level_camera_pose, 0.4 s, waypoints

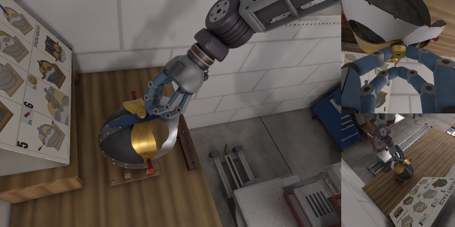R 26 421 286, -52 79 -34, 55 0 -83, 17, tips 18 -15 145, 18 17 145, -18 4 145, -18 -5 145. Base. Camera 702, 13 83 54, 99 -15 0
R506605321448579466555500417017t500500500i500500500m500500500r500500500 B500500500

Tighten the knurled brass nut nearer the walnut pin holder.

R506605323440579487521500402002t501533479i500453468m500457461r500544462
